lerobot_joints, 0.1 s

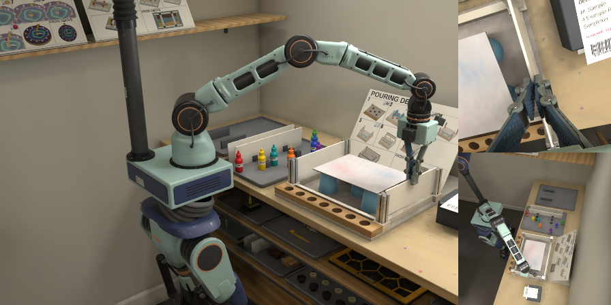R joints 35 56 -11 57 10 67 -46, 527 -425 991, 0 0 -100, 2 -100 0, 3. Torso joints 428. Base. Camera -726 -1227 1647, 55 75 -37, 80 -60 -4
{"j1.pos": 35.2, "j2.pos": 56.5, "j3.pos": -11.0, "j4.pos": 56.9, "j5.pos": 9.6, "j6.pos": 67.4, "j7.pos": -46.1, "grip.pos": 2, "t1.pos": 428.4, "forward.pos": 0.0, "left.pos": 0.0, "turn_left.pos": 0.0}

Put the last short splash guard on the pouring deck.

{"j1.pos": 35.2, "j2.pos": 57.0, "j3.pos": -11.0, "j4.pos": 57.5, "j5.pos": 9.6, "j6.pos": 66.2, "j7.pos": -46.2, "grip.pos": 0, "t1.pos": 428.5, "forward.pos": 0.0, "left.pos": 0.0, "turn_left.pos": 0.0}
